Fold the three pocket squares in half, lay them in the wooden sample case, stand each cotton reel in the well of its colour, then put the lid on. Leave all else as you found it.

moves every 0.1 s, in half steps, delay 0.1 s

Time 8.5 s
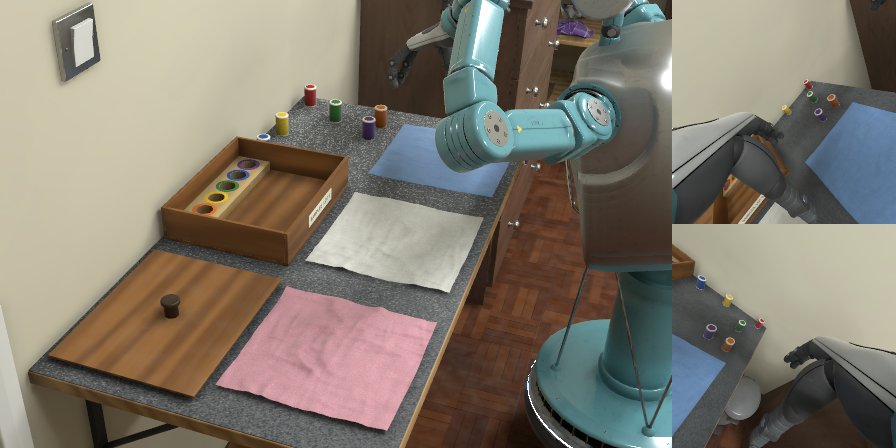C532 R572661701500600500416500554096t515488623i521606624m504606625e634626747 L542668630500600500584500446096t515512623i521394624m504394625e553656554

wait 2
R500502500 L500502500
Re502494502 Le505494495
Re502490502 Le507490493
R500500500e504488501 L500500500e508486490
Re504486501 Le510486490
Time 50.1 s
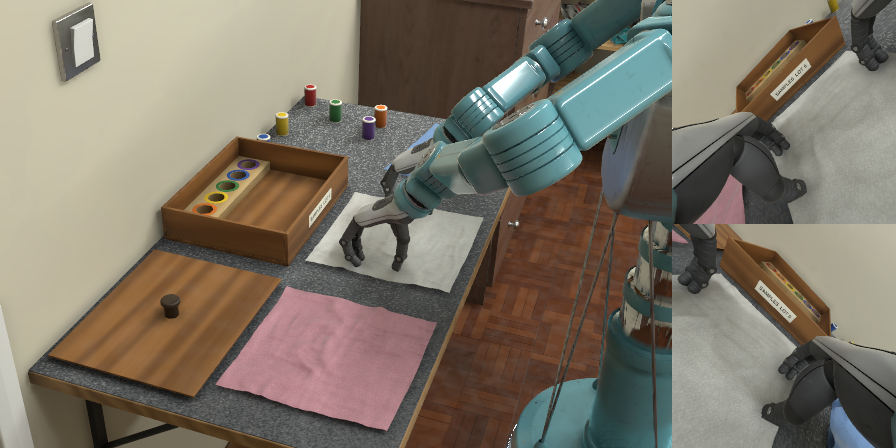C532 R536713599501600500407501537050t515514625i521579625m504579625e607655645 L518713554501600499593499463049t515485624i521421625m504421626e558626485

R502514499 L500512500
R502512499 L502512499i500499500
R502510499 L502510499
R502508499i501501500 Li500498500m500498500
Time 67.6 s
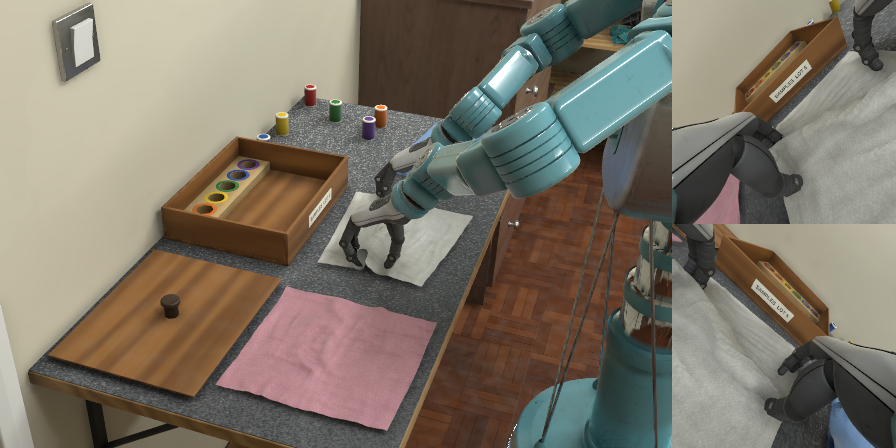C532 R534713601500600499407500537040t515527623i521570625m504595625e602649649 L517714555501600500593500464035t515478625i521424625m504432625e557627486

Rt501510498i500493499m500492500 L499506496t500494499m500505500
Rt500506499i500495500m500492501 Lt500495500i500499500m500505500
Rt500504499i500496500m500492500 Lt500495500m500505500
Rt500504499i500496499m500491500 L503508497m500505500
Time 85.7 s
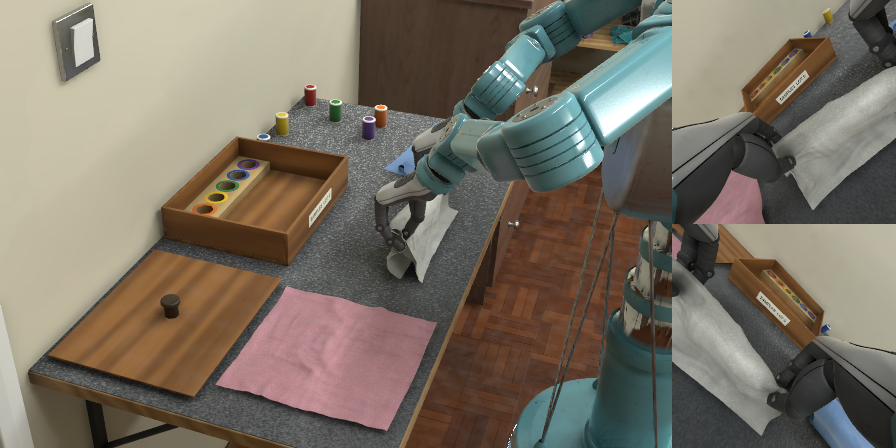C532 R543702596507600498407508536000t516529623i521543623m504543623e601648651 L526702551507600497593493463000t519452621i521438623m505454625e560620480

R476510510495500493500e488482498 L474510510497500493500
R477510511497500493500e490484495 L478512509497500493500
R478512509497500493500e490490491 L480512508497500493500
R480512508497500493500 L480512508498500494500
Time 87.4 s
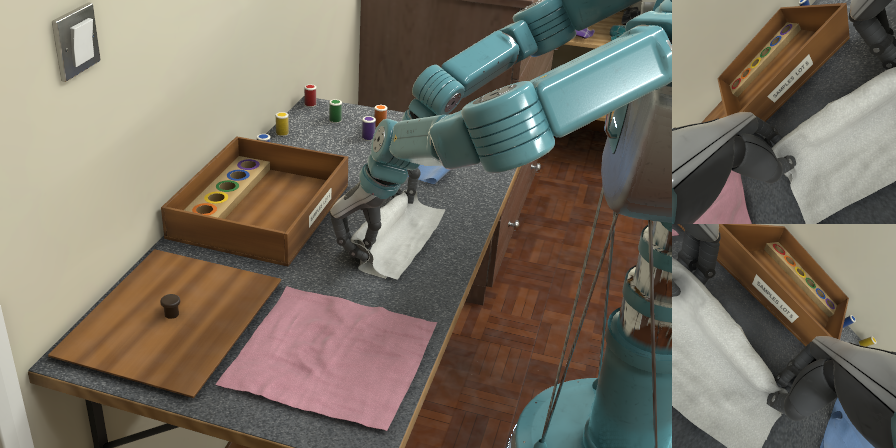C532 R530710601523597492410525535000t516529623i521543623m504543623e597643643 L513710557522597491590476464000t519452621i521438623m505454625e552623493

R494498502t500506498i500502500m500507501 L494500502t497504500i500497500m499495500
R492498501t500494501i502521504m499522504 L493500503t496520503i500489502m499479502e496496506
R493498503t500486502i502532503m500530503e493488498 L493498503t496531504i500484502m500465503e496494506
R493498503t500484501i501530501e492484501 L493498503t497531503m500472501e496496506
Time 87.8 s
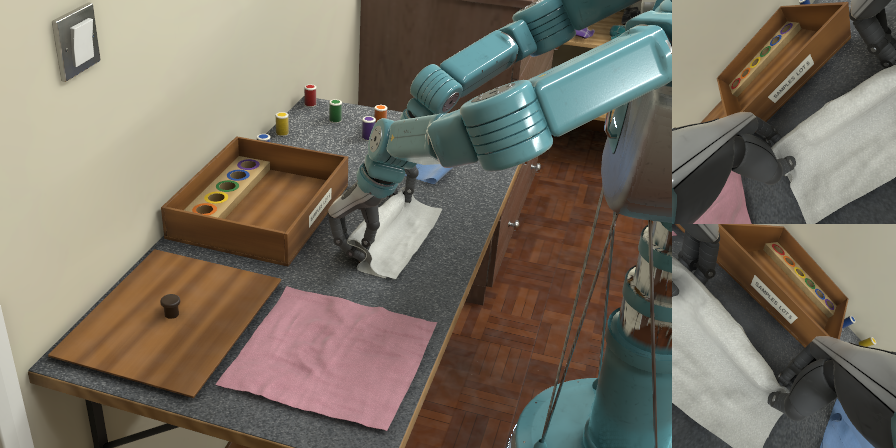C532 R529710601523597492410525535012t516528623i521554626m504556625e596642643 L512710557523597491590475464010t517462623i521431625m504443626e551622495

R493498503i500519499m500513499e492486501 L494498502t499518500
R494500502t500495500m500510499 L494500502500498500500t500508500
R493498503 L494498502t500502500i500499500
R493498503 L494498502
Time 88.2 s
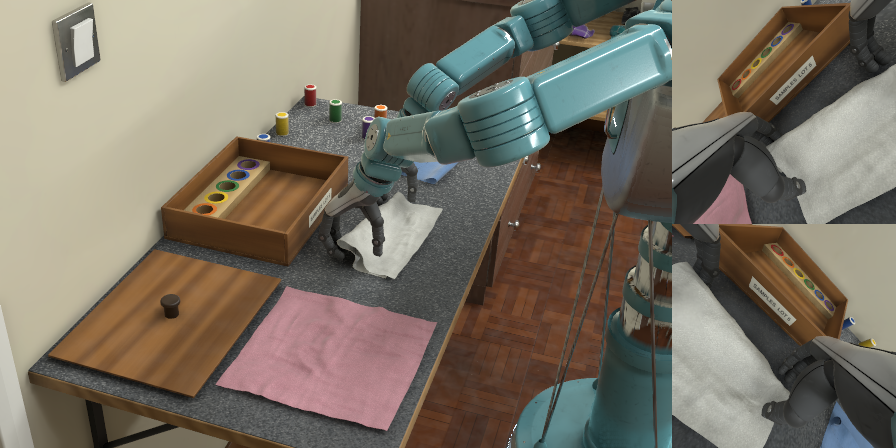C532 R528710602523597492410525535049t515514624i521579625m504577625e595640642 L510710558523597491590475465049t515486624i521421625m504421626e551622496

R493498503m500501500 L493498503
R494500502 L493500503
R494498502497502499500 L493500503
R494498502 L494498502
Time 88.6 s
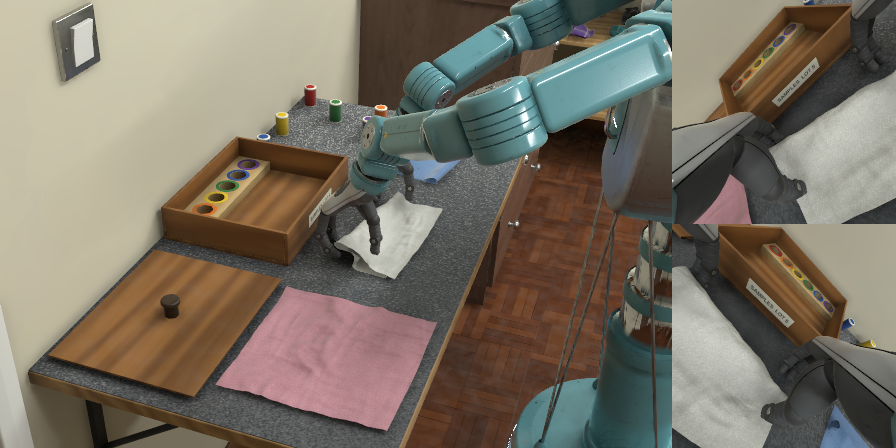C532 R526709603523597491410525535051t515514625i521579625m504579625e595639642 L509709558523597491590475465050t515486625i521421625m504421626e550622497

R493498503500500500500 L494498502
R493498503 L493498503
R493498503 L493500503
R493500503 L493498503
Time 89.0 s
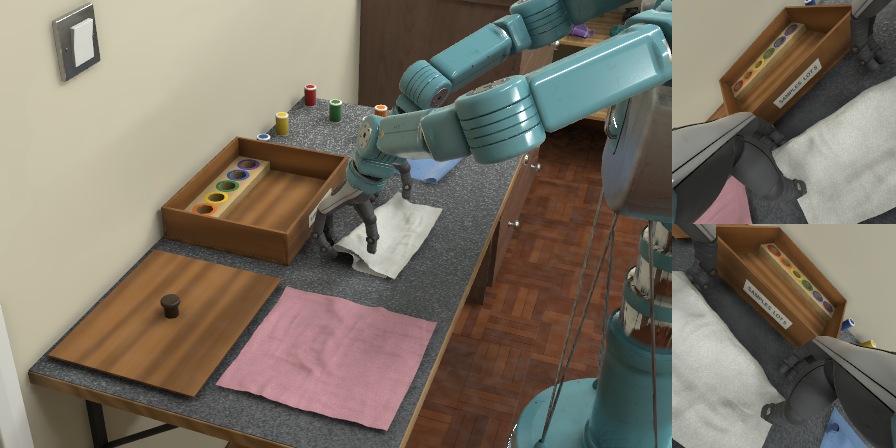C532 R525709603523597491410525536051t515514625i521579625m504579625e594638641 L507709559523597491590475465050t515486625i521421625m504421626e550622498

R493500503 L494498502
hold
L498500501
hold
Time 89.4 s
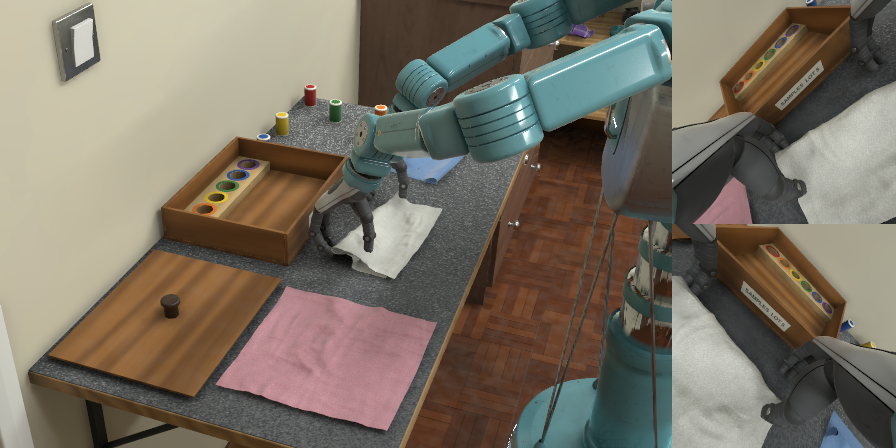C532 R524709604523597491410525536051t515514625i521579625m504579625e594638640 L506709559523597491590475465050t515486625i521421625m504421626e549622498

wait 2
R496490501501500502500 L496490501
R493480503501500504500 L494480502501500504500
R493472503503500507500 L493472505503500507500
R494468502504500509500 L494470502503500507500
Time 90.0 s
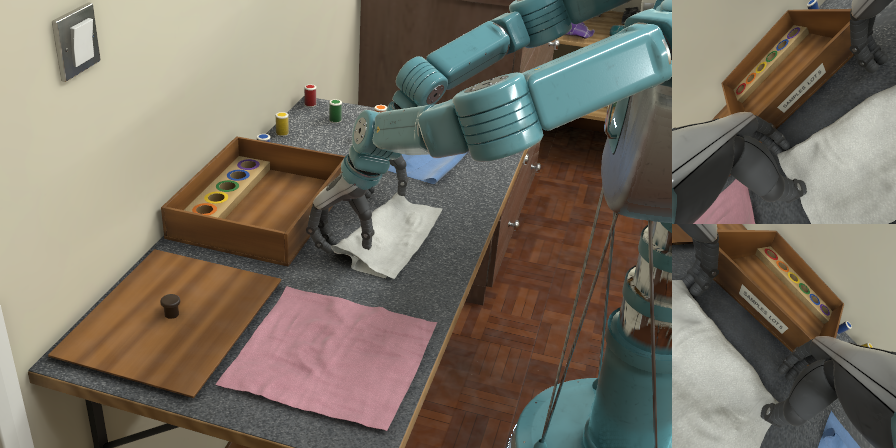C532 R523706604521597491409523536051t515514625i521579625m504579625e594637641 L505706559521597492591477465050t515486625i521421625m504421626e550621497

R499468503504500509500 L499468503504500509500
R502470499504500511500 L502468499504500511500
R507470497505500513500 L506468498505500513500
R509470496505500513500 L509470496505500513500
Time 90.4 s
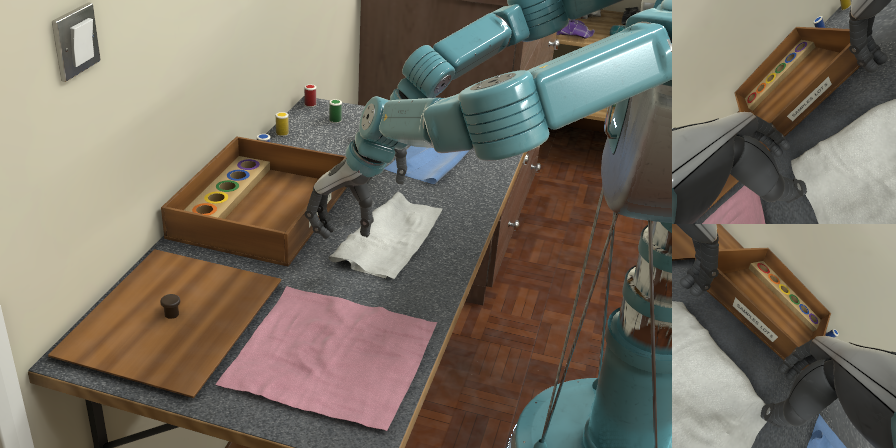C532 R523699604512599495408513536051t515514625i521579625m504579625e594636647 L505699560513599495592486464050t515486625i521421625m504421626e551619492

R511474496505500513500 L513474495505500513500
R513478495505500513500 L515480494505500513500e513490473
R515482494504500511500 L515484494505500513500
R515486494504500509500e501494514 L513486495504500511500
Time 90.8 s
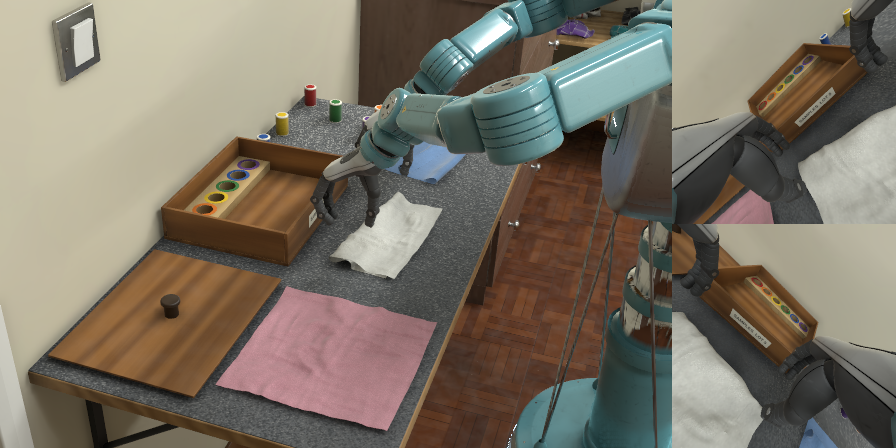C532 R525694603502600499407503537051t515514625i521579625m504579625e594636651 L508694559503600499593497464050t515486625i521421625m504421626e554617487

R509492496502500506500
R504498499 L502498499
hold
hold
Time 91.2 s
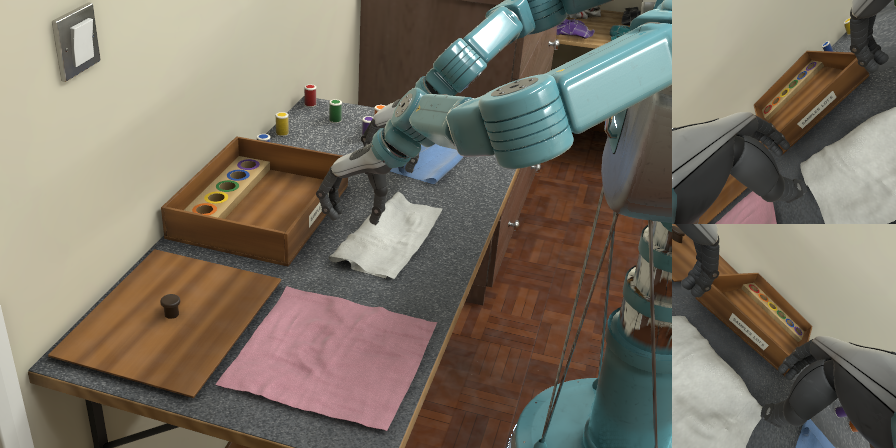C532 R526693603500600500407500537051t515514625i521579625m504579625e594635652 L508693558500600500593500464050t515486625i521421625m504421626e555617485

hold
B500506500
B500516500
B500527500
B500537500
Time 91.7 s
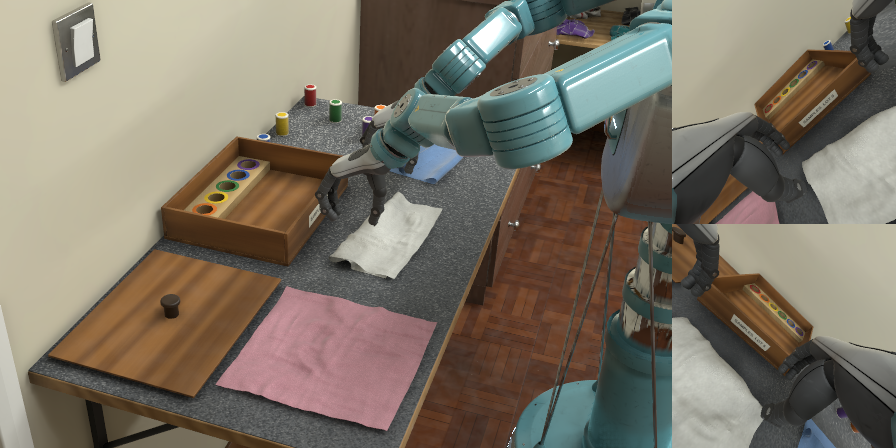C532 R525693599500600499407500537051t515514625i521579625m504579625e592635646 L507693555500600499593500464050t515486625i521421625m504421626e553617480

B500546500
B500553500
B500559500
B500563500
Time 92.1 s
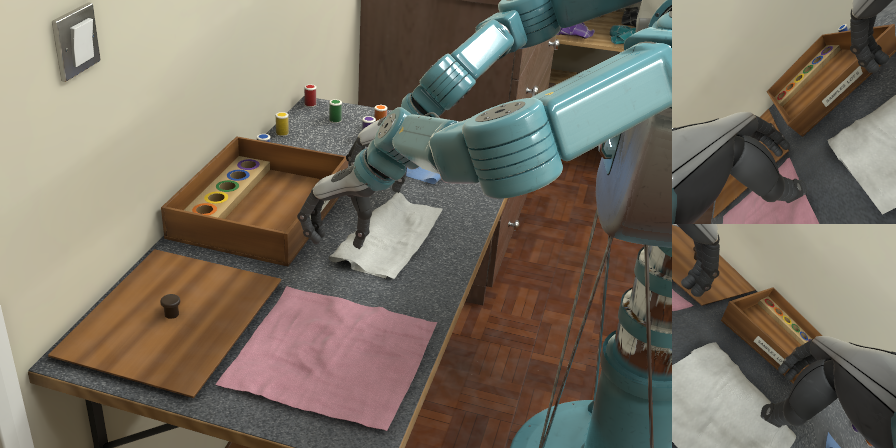C532 R517693579500600499407500537051t515514625i521579625m504579625e583635625 L499693534500600500593500464050t515486625i521421625m504421626e544617458

B500564500
B500564500
B500562500
B500558500
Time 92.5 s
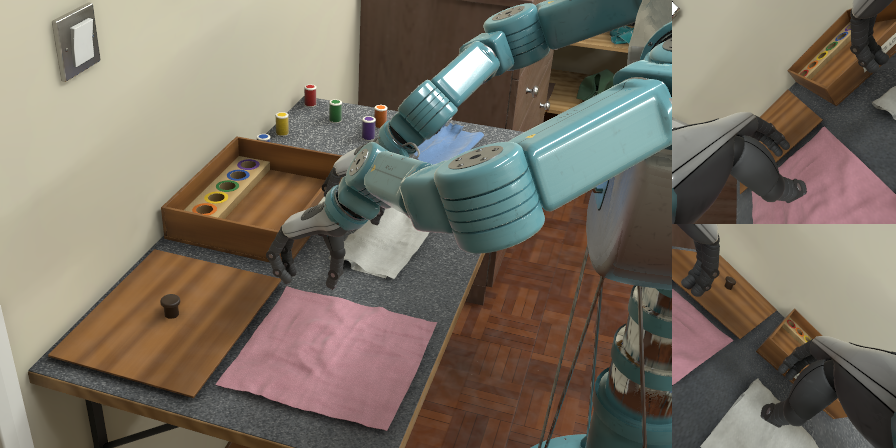C532 R506693552500600500407500537051t515514625i521579625m504579625e573635598 L488693507500600500593500464050t515486625i521421625m504421626e534617431

B500552500
B500544500
B500535500
B500526500
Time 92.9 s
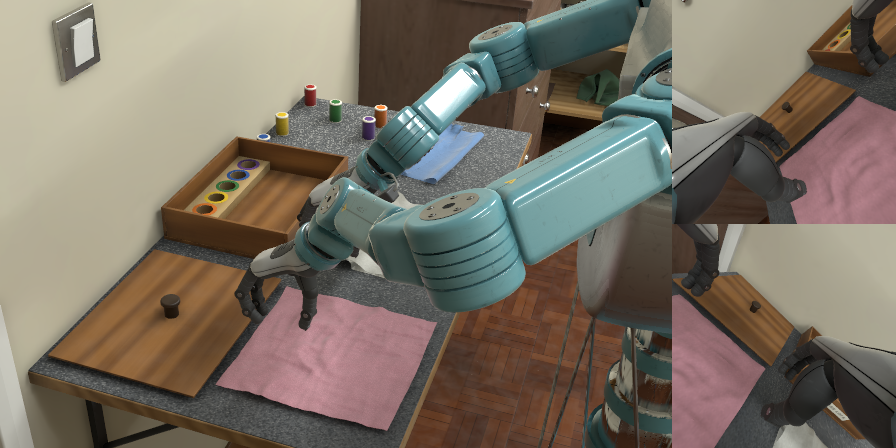C532 R498693531500600500407500537051t515514625i521579625m504579625e565635579 L480693487500600500593500464050t515486625i521421625m504421626e526617412

B500515500
hold
hold
hold
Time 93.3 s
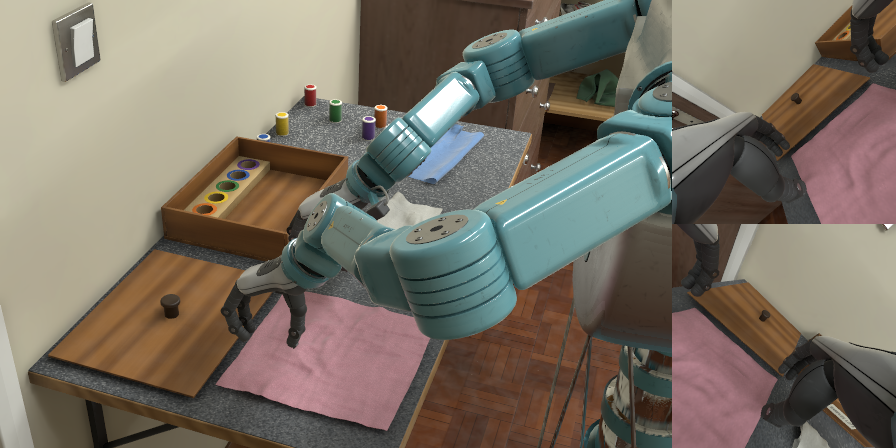C532 R496693526500600500407500537051t515514625i521579625m504579625e564635575 L478693482500600500593500464050t515486625i521421625m504421626e525617409

hold
hold
hold
hold
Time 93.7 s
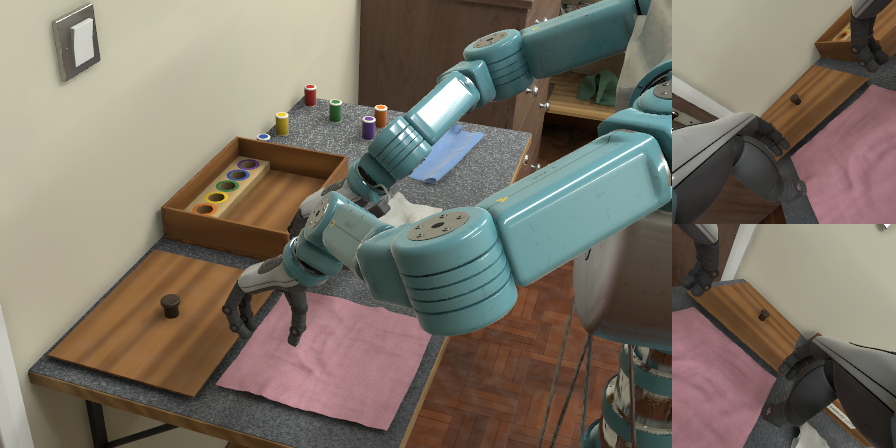C532 R496693526500600500407500537051t515514625i521579625m504579625e564635575 L478693482500600500593500464050t515486625i521421625m504421626e525617409

R509504494t500497500i500504500m500504500 L509504496t500503500i500497500m500497500
R515510490t500493500i500508500m500508500 L516510492t500508500i500492500m500492500
R522514489501500502500t500493500 L523514489
R525516488 L526518490
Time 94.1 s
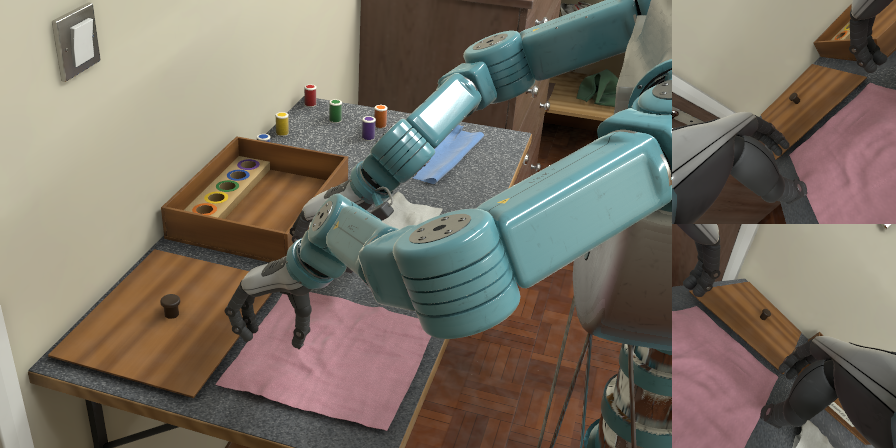C532 R499694524499600500407500537062t515509625i521586626m504586625e565637575 L481695480500600500593500464062t515492625i521415626m504415626e526618407

R525522486501500502500 L526520490501502502500i500498500
R525524486 L524524490
R521526487503500501500 L522526491
R518528491 L520528492
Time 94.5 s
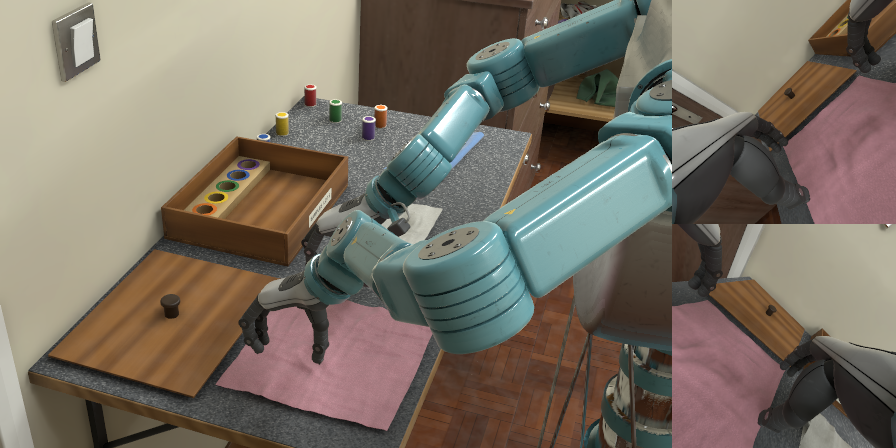C532 R503698522498600500407498537065t515507625i521587625m504587625e567641574 L486699479499600500593501463065t515494625i521413626m504413626e528620405

R516530492 L517530493
R512530493e516528492 L513530495
R509532494e517530489 L509532496
R507530495e512520491 L506530498
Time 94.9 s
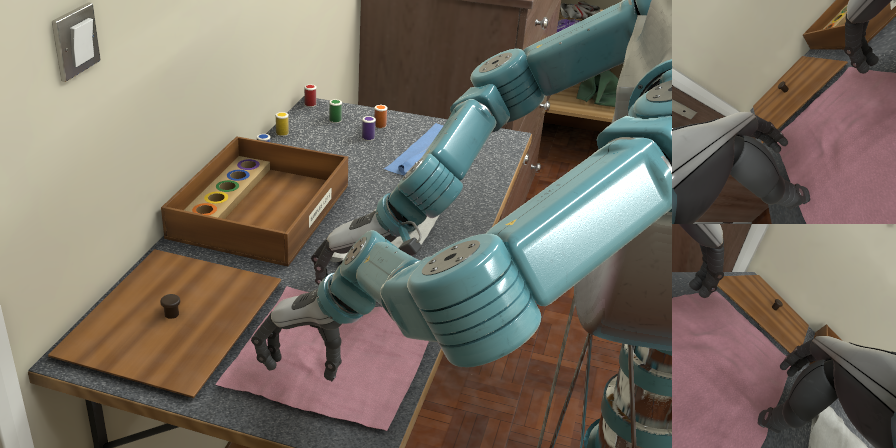C532 R506706520498600501407498537065t515507625i521587625m504587625e569646572 L489706477499600500593501463065t515494625i521413626m504413626e529623405

R505526496 L506528498
R502522499 L504522499
R501514502 L502514499
L500504500
